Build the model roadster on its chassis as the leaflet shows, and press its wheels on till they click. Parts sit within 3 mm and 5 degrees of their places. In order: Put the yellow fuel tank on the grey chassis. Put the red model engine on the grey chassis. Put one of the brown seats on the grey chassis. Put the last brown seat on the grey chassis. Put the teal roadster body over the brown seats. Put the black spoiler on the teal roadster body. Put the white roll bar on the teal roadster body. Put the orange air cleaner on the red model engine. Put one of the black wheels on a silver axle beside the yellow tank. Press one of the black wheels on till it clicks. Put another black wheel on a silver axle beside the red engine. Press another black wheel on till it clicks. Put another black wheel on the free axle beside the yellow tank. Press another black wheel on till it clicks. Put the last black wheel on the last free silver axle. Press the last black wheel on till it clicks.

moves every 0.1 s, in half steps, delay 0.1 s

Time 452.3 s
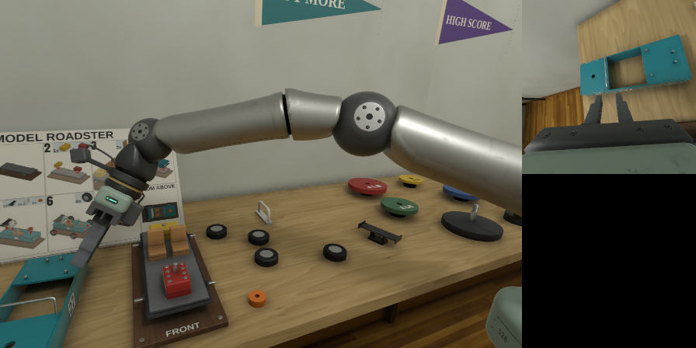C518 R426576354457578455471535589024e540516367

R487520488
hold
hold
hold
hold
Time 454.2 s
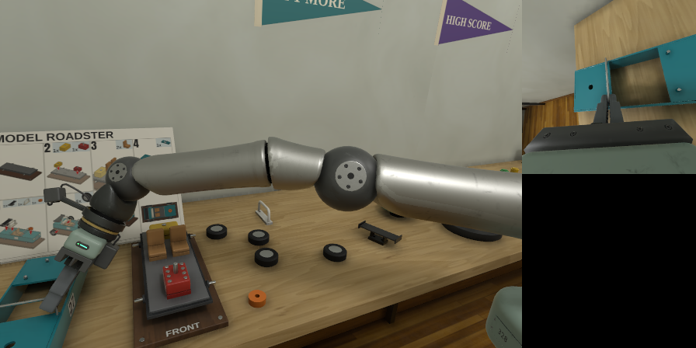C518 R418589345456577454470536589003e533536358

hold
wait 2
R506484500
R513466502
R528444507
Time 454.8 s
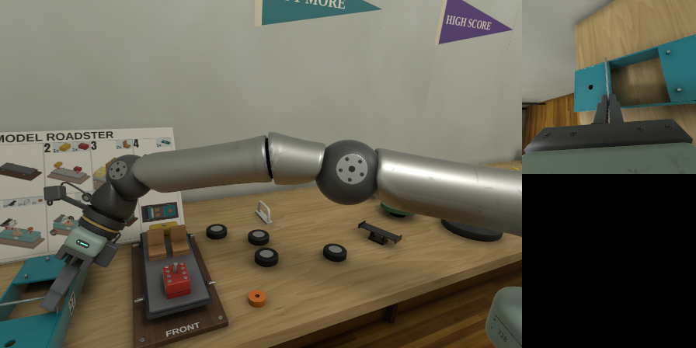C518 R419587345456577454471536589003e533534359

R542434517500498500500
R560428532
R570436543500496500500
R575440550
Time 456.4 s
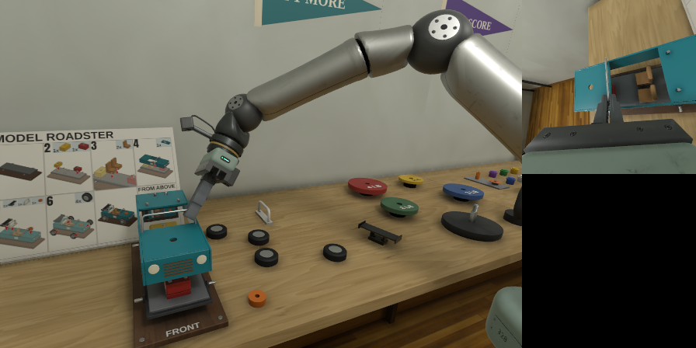C518 R467563375460577451463536586003e573484387

R500542500
R500518500
hold
R500500500
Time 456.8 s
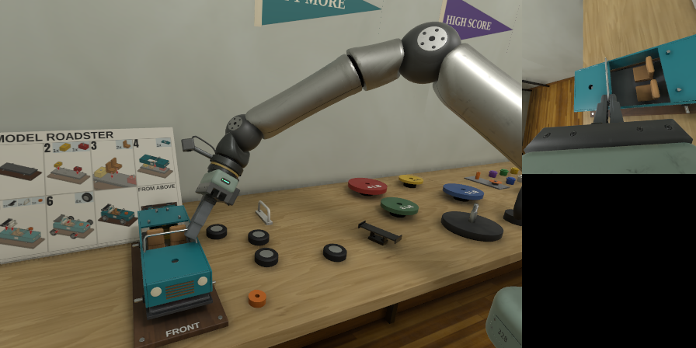C518 R467573375460577451464535586003e571488389

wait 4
R503504501499500503500
R503508501
R503510501498500505500
R503510501
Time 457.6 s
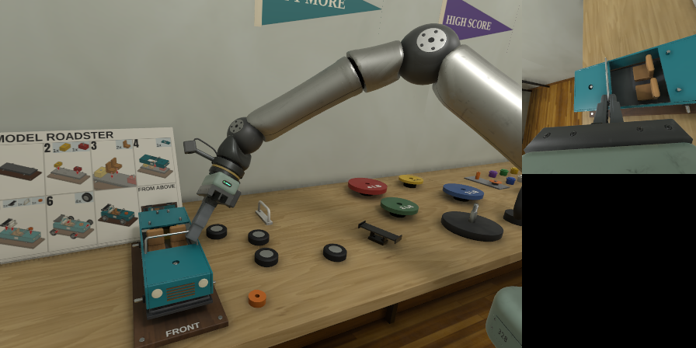C518 R468574375458576450463536586003e571488390

R503508503499500503500
R500508500
R497506497
R495502498
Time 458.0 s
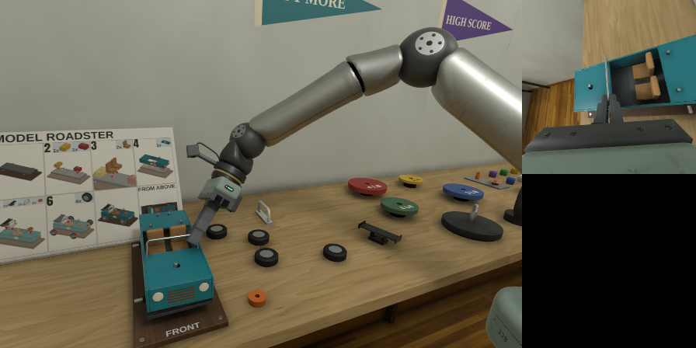C518 R468576376457575450462536585003e572490392

R495504498
hold
R503500501
R505500502
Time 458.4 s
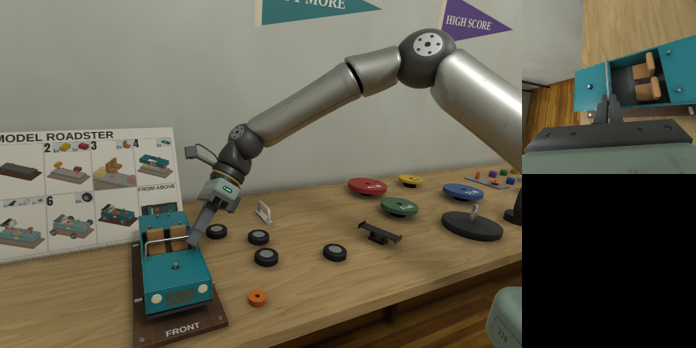C518 R467577375458575450462536585003e571490392

R506500504
hold
R503502501501500497500
R502504499504500494500
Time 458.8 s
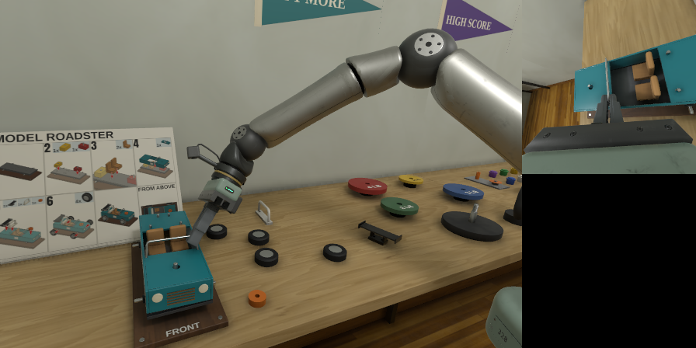C518 R468577375457575450462536585003e572490393

R500504500504500492500
R500504500
hold
R500502500
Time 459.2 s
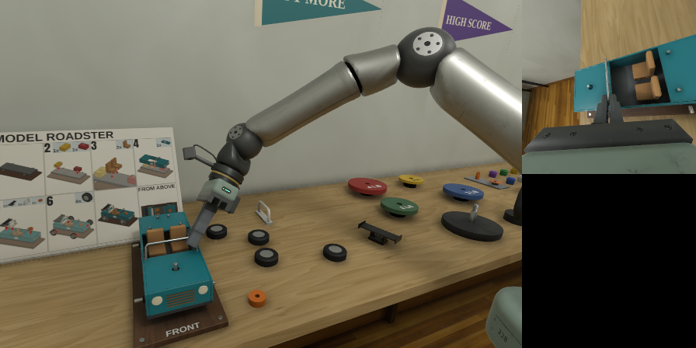C518 R467577375459577451463536586003e570490391

hold
hold
R500504500500500500515
hold
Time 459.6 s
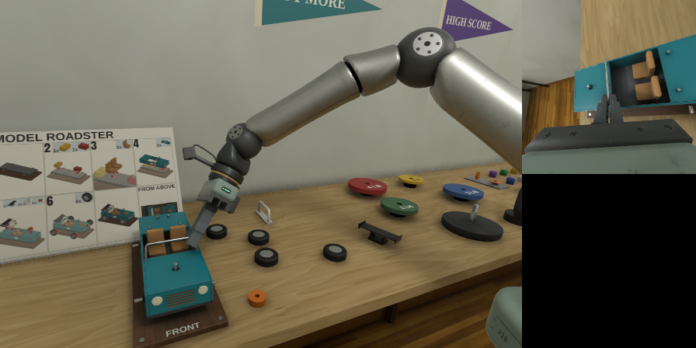C518 R467577375459577451464536586009e570490391

R500500500
R500498500
hold
hold
R503484508
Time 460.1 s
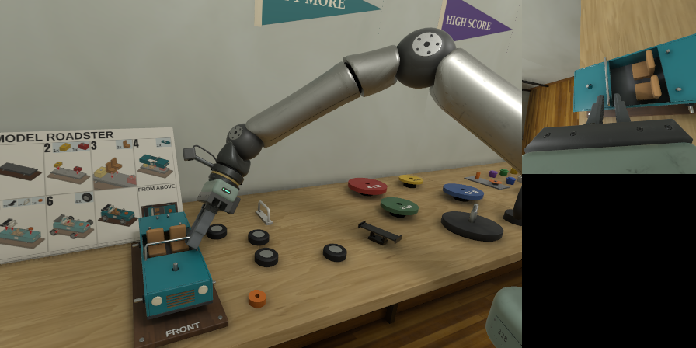C518 R467578375459577451464536586018e570490391

R508470518501502497500
R530464532504508492500
R554468547506516487537
R584488558509526478500
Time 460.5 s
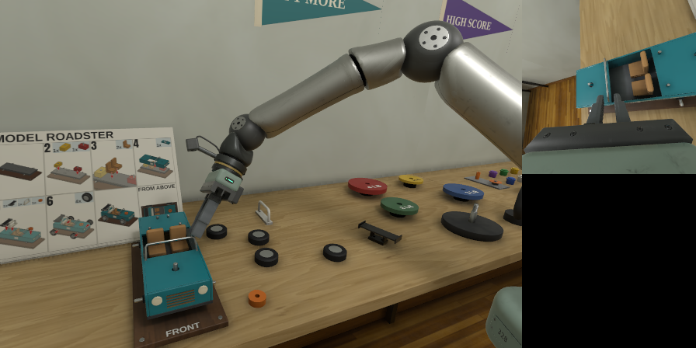C518 R470573379460579453467535587018e573486389

R604510561513532470500
R615520562514536468500
R620522564512536466500
R620522564508534463500
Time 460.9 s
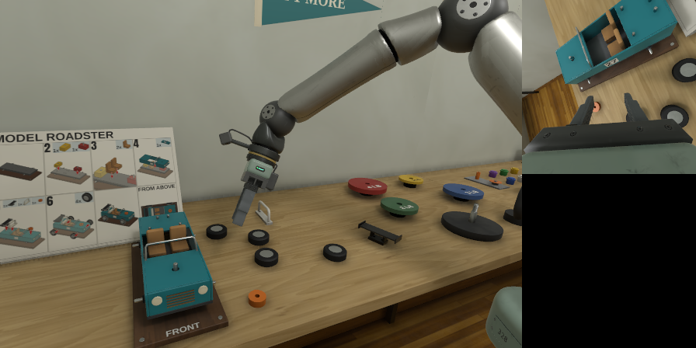C518 R492573392467589469495532595055e583474382

R619520562508534463500
R618518561506532462500
R620518558504532463500
R620520558502532463500
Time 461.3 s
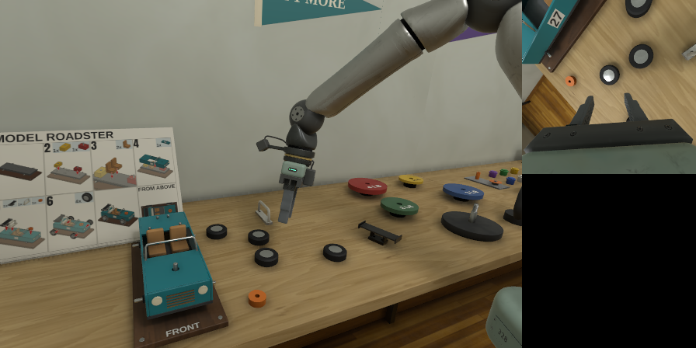C518 R518577405486597480527524593055e588468377

R622518557500530462500
R620518558495528461500
R619518556493528462500
R620516554494528464500
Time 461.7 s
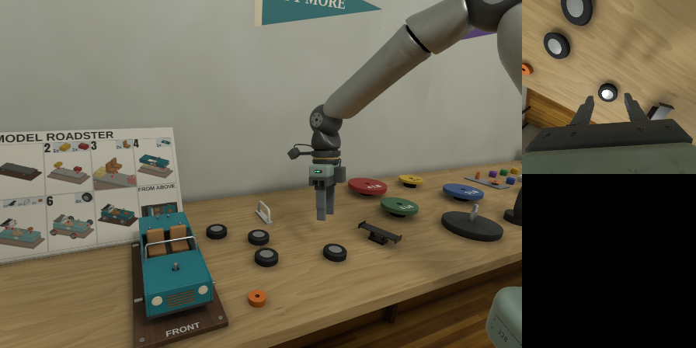C518 R545581418508597479553514584055e590468379

R616514553492526465500
R603512547490522470500
R587512537490520476500
R560516519494512483500
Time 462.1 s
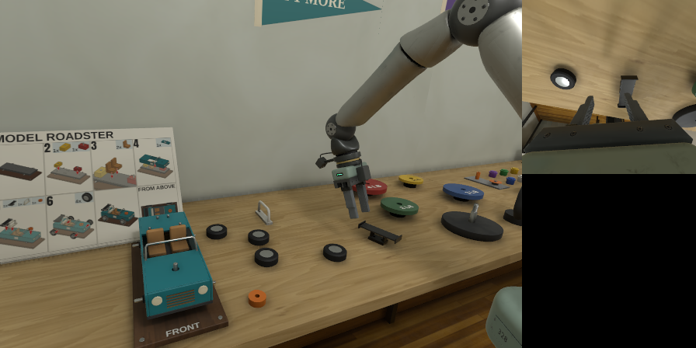C518 R570584429527591469570503571055e590473386

R531522504497504492500
R512514498
R504504501499500498500
hold
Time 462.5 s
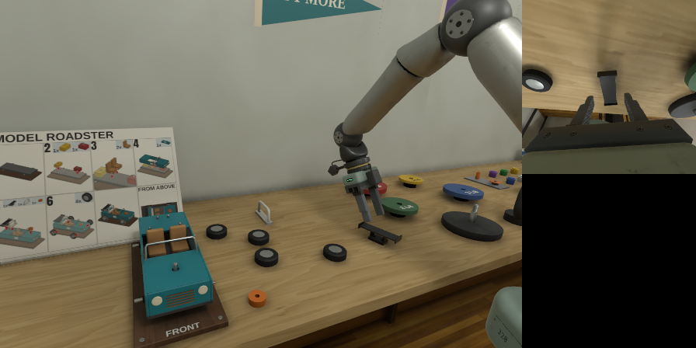C518 R579587431531588464575500567055e589476391

R497502499500500500500
hold
hold
hold
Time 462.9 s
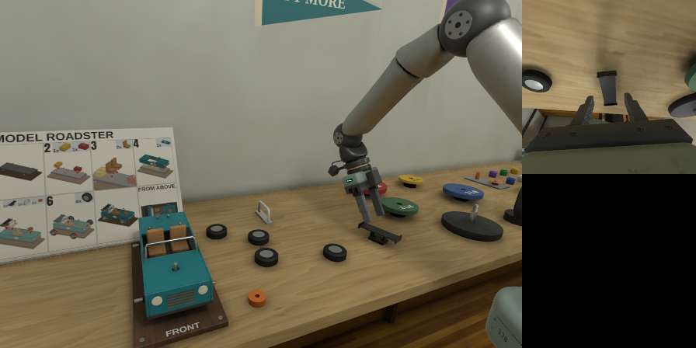C518 R578588431532588464575500566055e589476391

R503510497
R507520491
R512532487
R516538484
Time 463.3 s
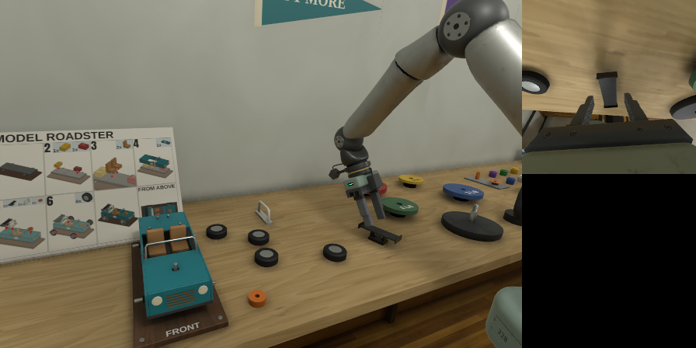C518 R580591429532588464575500567055e589477391

R512534487e504508511
R509524490
R504512494
R501504497
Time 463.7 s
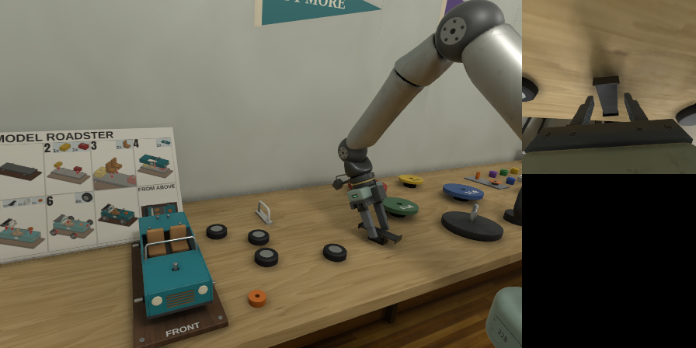C518 R582597427532588464575500567055e589478393

hold
R501500502500500500470
R500500500
hold
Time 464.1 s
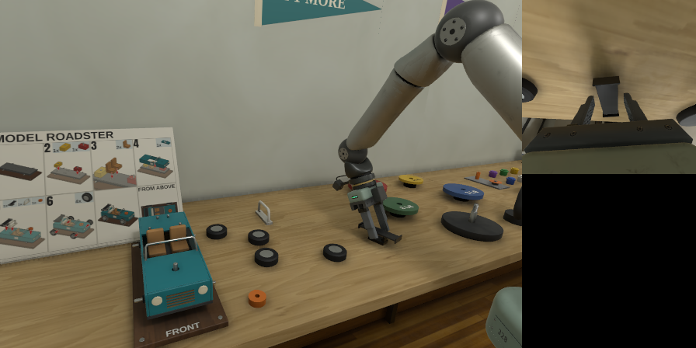C518 R582597427532588464575500567038e589478393

hold
hold
R500500500500500500492
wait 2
R500482500
R494462500500502500500
R464452493500514500500
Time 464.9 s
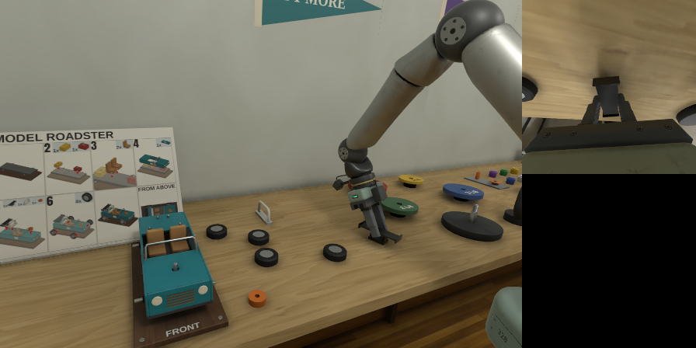C518 R582596427532588464575500567031e589478393

R430454486500528500500
R396464481500540500500
R376474478500550500500
R365478477498552501500
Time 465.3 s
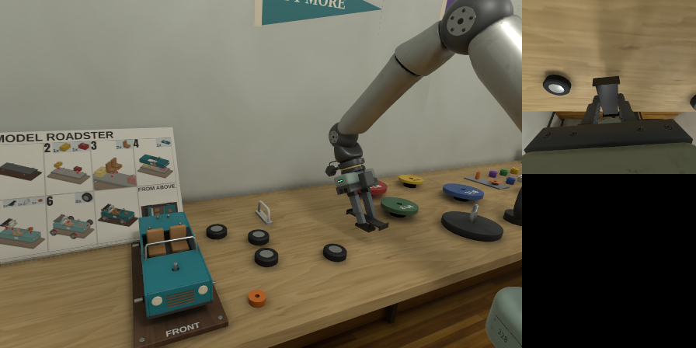C518 R568586424525588459586500551031e587476389

R365478477498552501500
R365478477501554502500
R363478478501554502500
R364478480501554502500
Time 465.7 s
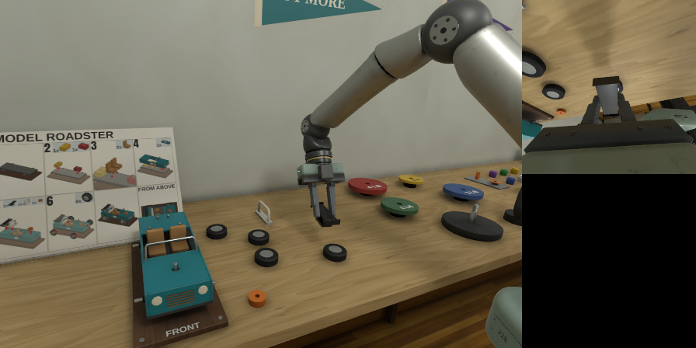C518 R538581420507588453599499513031e579479387

R364480480500554500500
R364478480501554502500
R364480481501554502500
R365478483501554502500
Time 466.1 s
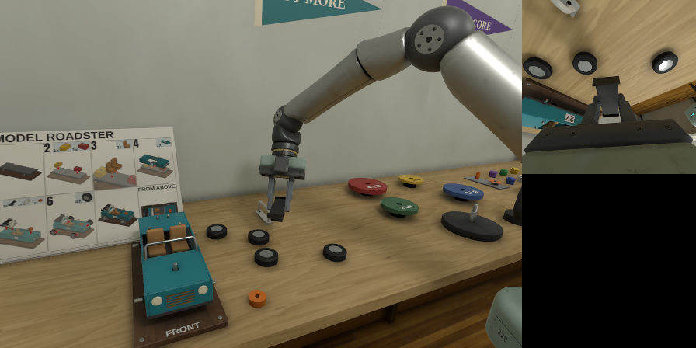C518 R508576415488588454596499473031e571484384

R365480483501554502500
R363478484501554502500
R364480486501554502500
R364480488503554501500
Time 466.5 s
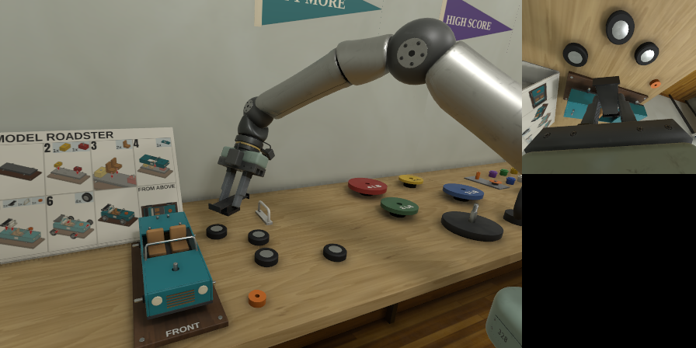C518 R479571412470588462578499438031e561489379

R368480486503554501500
R382488488501548502500
R402500492501540502500
R442518497501524502500
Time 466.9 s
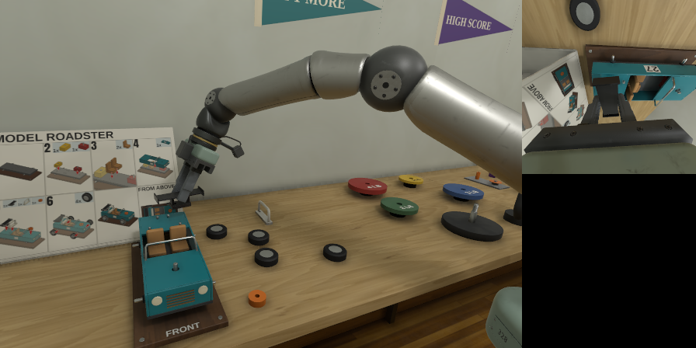C518 R451567409459588476549499413031e549501373

R478530499
R497522503
hold
hold
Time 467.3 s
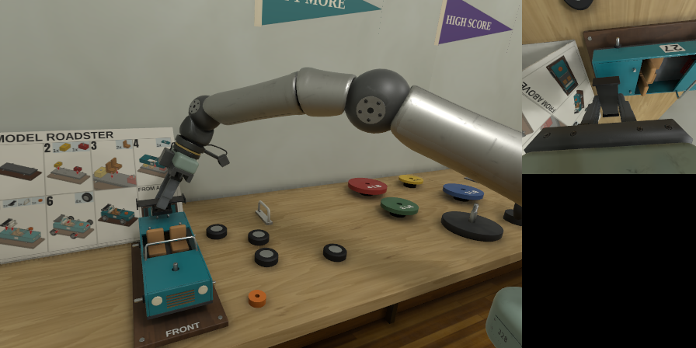C518 R443572408456588481539500408031e545508372

R501500502
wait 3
R500502500
R502506499502502499500
R502508499
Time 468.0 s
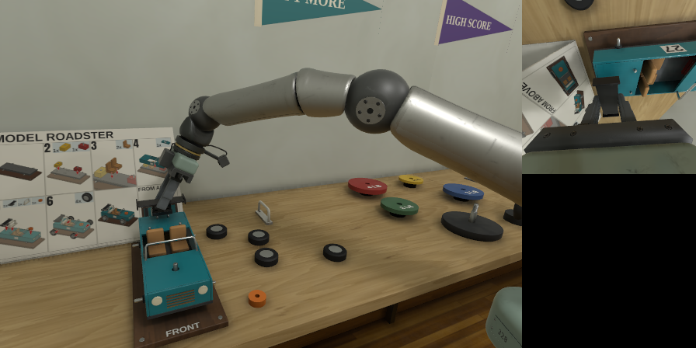C518 R443572408456588481539500408031e545508372

R500508500
R501510502
R500510500
R500510500
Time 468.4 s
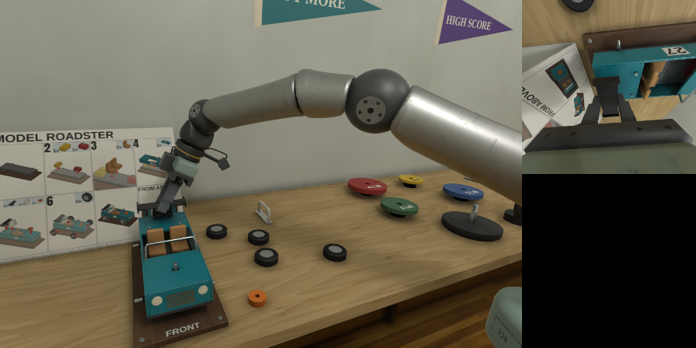C518 R443574408456588482539501408031e545508372

R500512500
R500508500
hold
R500506500
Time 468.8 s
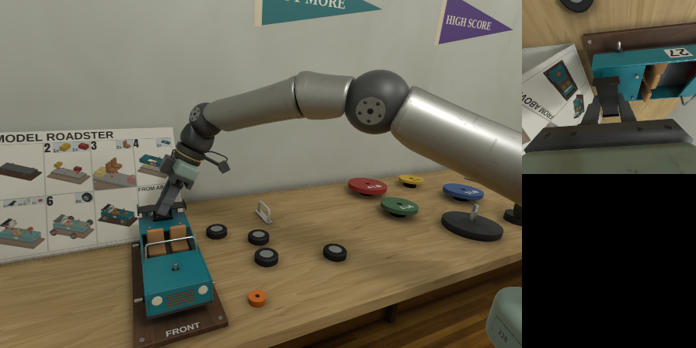C518 R443575408455588482539501408031e545508372

R500500500
hold
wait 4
R500500500500500500510
R500500500500500500508
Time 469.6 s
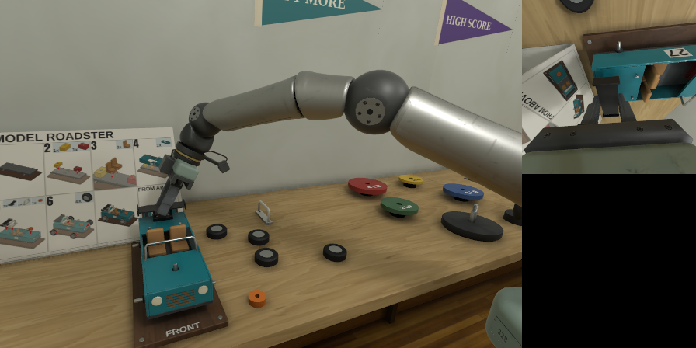C518 R443575408456588482539501408034e545508372

hold
hold
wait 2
R507486502
R518472509
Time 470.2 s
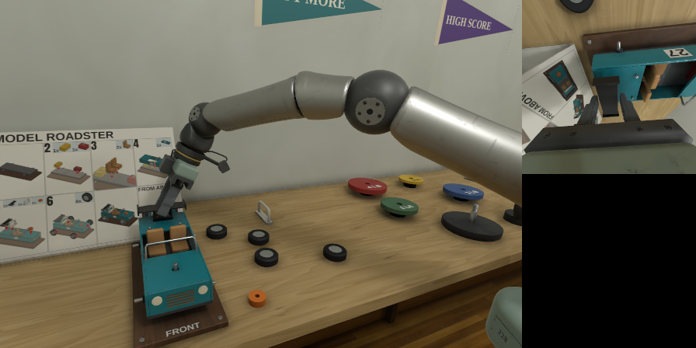C518 R443575408456588482539501408039e545508372

R535462522502500495500
R555466536504500488540
R574492555509500478540
R589522573513500470540
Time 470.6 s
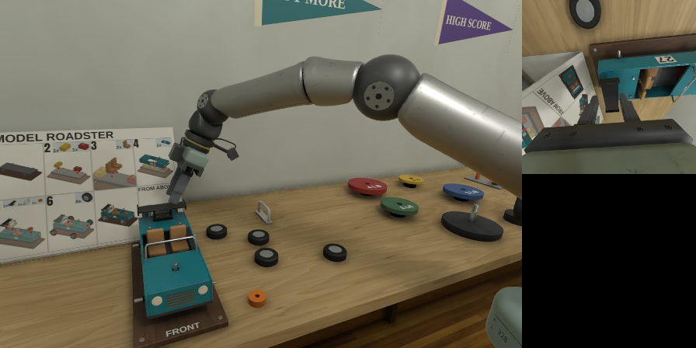C518 R451568413459590484539501408044e549502372

R592538582515500465532
R597536583515500463500
R596536581515500463500
R594536582515500465500
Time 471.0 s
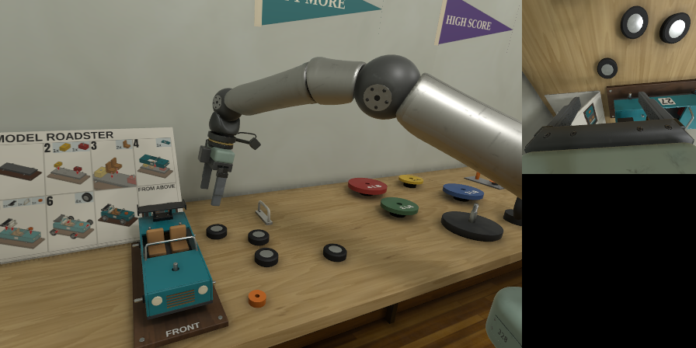C518 R471574429483598493539501408107e550503376

R593536580515502465500
R591532579513502466500
R581530569512500468500
R568526557510500475500
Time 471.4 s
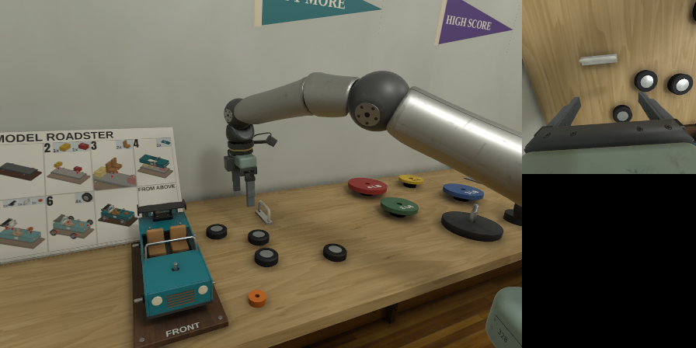C518 R492582447509600504538500407107e549509381

R544524536507500485500
R523524517504500492500
R506516506
hold
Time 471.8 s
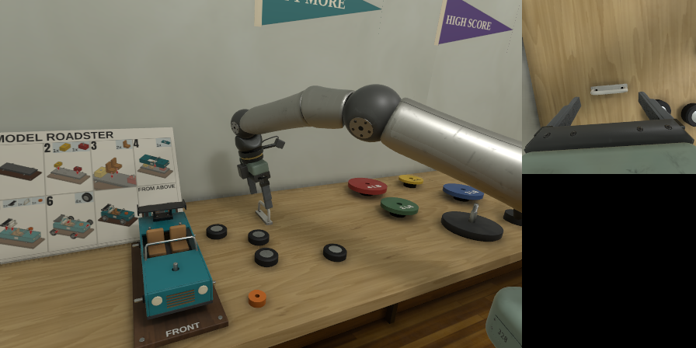C518 R502588455522597509538500408107e549514383

hold
R499500498
hold
hold
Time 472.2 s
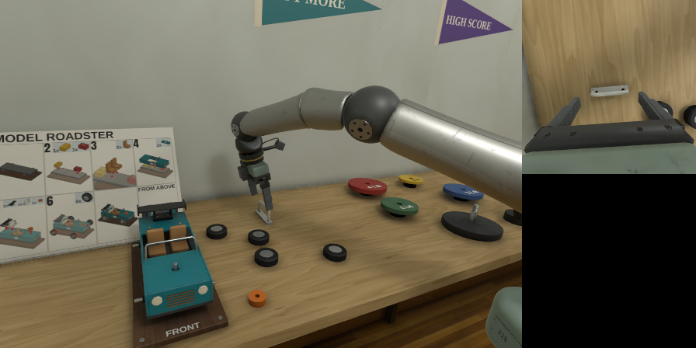C518 R503588455522597509538500408107e549514384

hold
R503512501
R505524502
R509538501
R511542502
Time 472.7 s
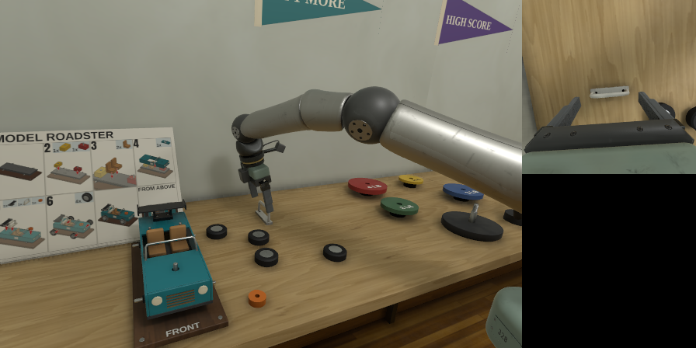C518 R503591456522597509538500408107e548515384

R508536504
R505526502
R503514501
hold
